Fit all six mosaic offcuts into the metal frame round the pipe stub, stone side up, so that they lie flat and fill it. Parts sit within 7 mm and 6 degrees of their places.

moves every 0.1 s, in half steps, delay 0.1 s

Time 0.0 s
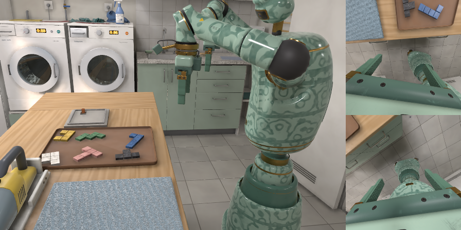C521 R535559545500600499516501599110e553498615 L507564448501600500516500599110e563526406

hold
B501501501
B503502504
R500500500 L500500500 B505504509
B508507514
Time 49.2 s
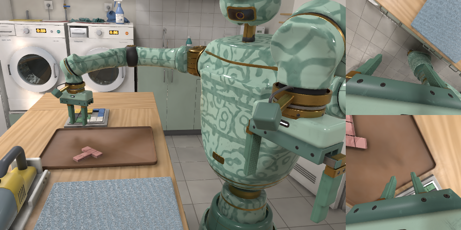C521 R410606485500600500404500527040e452548544 L538564333501600501448500585110e608526338

R556508371498534498500
R551514380498532500500
R543518402498526500500
R532518427498520500500
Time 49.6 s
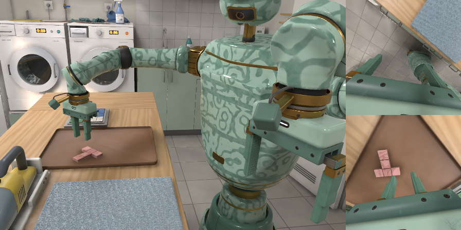C521 R422607458500600500413500549040e446548526 L538564333501600501448500585110e608526338

R519518458500512500500
R509516481
R502510496
R500504500498500500500
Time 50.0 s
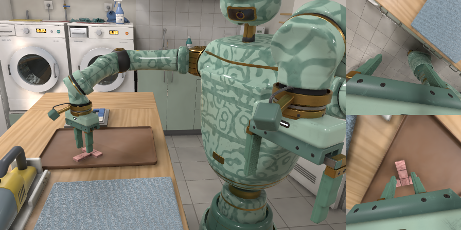C521 R426611448500600500418500558040e445549517 L538564333501600501448500585110e608526338

hold
hold
hold
R502502502
R502506502
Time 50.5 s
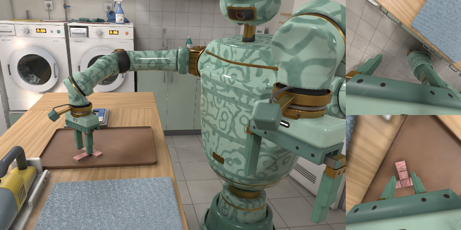C521 R426612448500600499418501558040e445550517 L538564333501600501448500585110e608526338

R502510502
R500510500
R500510500
R500510500
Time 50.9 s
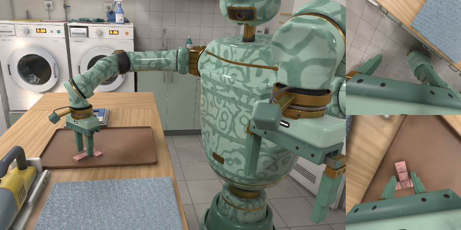C521 R426614448500600499418501558040e445551517 L538564333501600501448500585110e608526338

R502508502
R502504502
R500502500
R500500500
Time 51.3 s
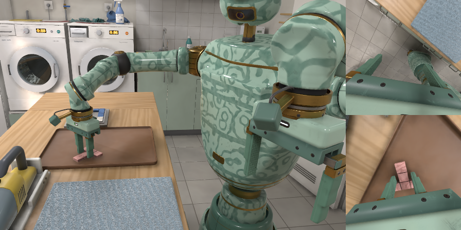C521 R426616448500600499418501558040e446552517 L538564333501600501448500585110e608526338

hold
R502498502500500500460
hold
R500500500
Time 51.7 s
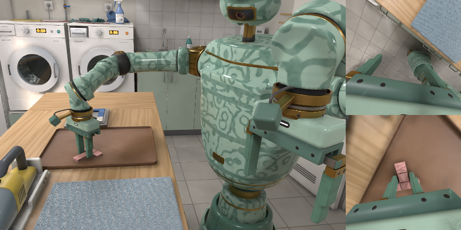C521 R427616448500600499418501558025e446552517 L538564333501600501448500585110e608526338

hold
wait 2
R500488502
R500476504500502500500
R495458516500506500500
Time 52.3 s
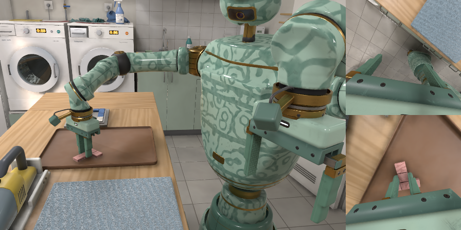C521 R426615448500600499418501558025e446551517 L538564333501600501448500585110e608526338

R491450537500510500500
R483454568500516500500
R478468598500524500500
R471482619500530498500
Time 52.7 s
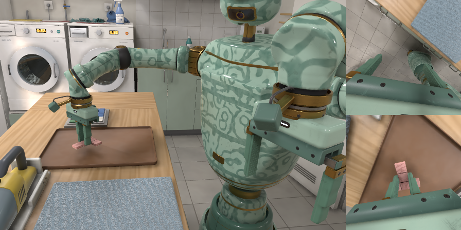C521 R424606455500600499423501563025e446546525 L538564333501600501448500585110e608526338

R468492627500532498500
R466498631502534500500
R466500633502534500500
R468500631502534500500
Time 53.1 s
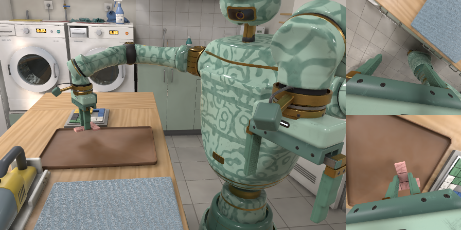C521 R418604481500600498439501579025e452545545 L538564333501600501448500585110e608526338

R468500631500534500500
R466500633500534500500
R466502631502534500500
R469506623502532500500
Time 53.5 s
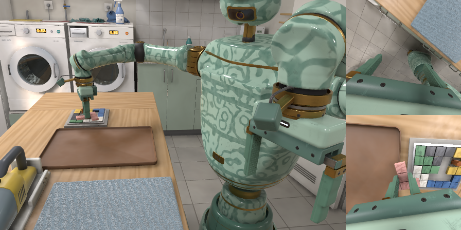C521 R411604508500600498460502592025e461546561 L538564333501600501448500585110e608526337

R473512612502530500500
R479516588500522500500
R485516559500516500500
R492514531
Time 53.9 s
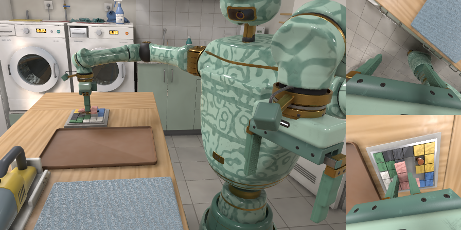C521 R405607531500600498480502598025e467547568 L538564333501600501448500585110e608526337

R497512510
R500508500
R502504500
hold
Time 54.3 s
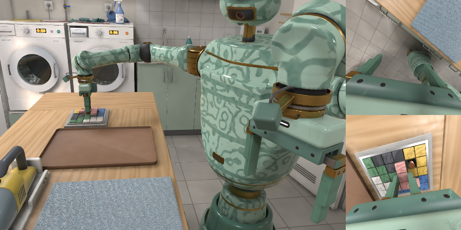C521 R403610535500600499483501599025e468547568 L538564333501600501448500585110e608526338

hold
hold
R500500498
R502506498
R504508500
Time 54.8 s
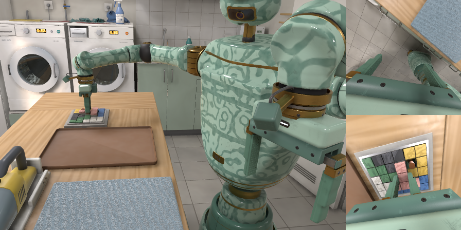C521 R404610535500600499483501599025e468547568 L538564333501600501448500585110e608526338

R502510502
R500508500500500502500
R500506500
R502502500
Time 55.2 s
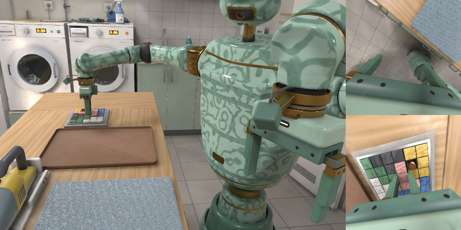C521 R404612535499600499483501599025e468548568 L538564333501600501448500585110e608526338

hold
R502500500500500500510
R500500500500500500509
hold
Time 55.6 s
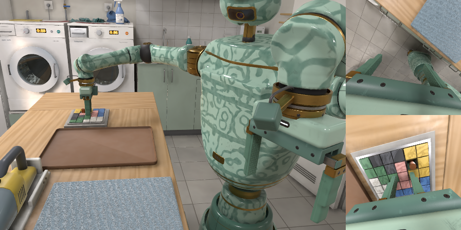C521 R404613535499600499483501599035e468548568 L538564333501600501448500585110e608526338

hold
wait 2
R502492500
R502480500
R502454502
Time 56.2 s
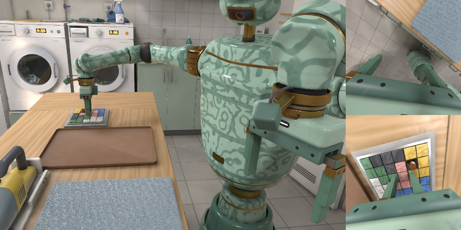C521 R404612535499600499483501599034e468548568 L538564333501600501448500585110e608526338

R504432500500500500540
R516418499502500500540
R532412494502500500540
R547414490500500498538
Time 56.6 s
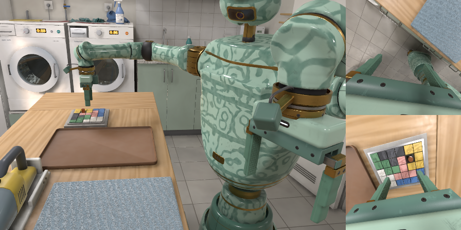C521 R406598535499600499483500599081e469546570 L538564333501600501448500585110e608526338

R553422490
R542444493
R526468496
R512486499
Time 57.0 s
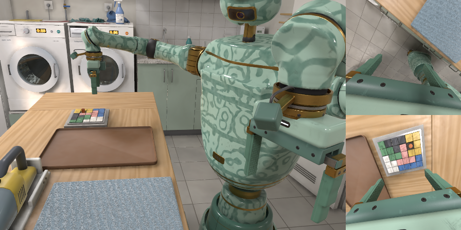C521 R415584533499600499483501599110e473544573 L538564333501600501448500585110e608526338

R504496500500500500500
hold
hold
hold
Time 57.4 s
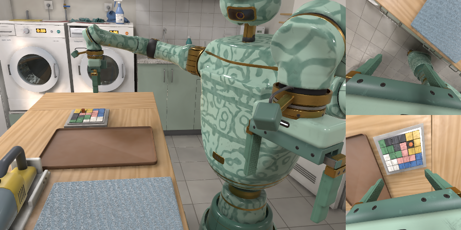C521 R416583533499600499483501599110e474544574 L538564333501600501448500585110e608526338

hold
hold
hold
hold
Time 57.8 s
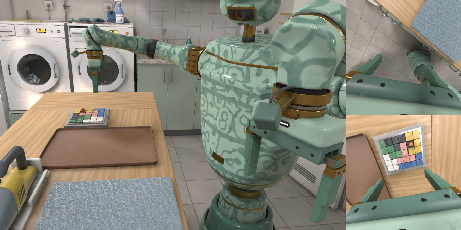C521 R416583533499600499483501599110e474544574 L538564333501600501448500585110e608526338

hold
hold
hold
hold
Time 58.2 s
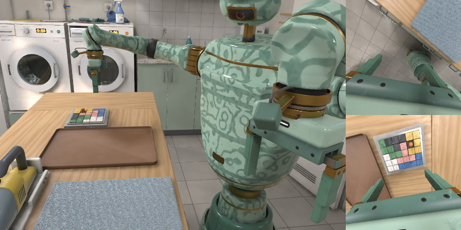C521 R416583533499600499483501599110e474544574 L538564333501600501448500585110e608526338

done
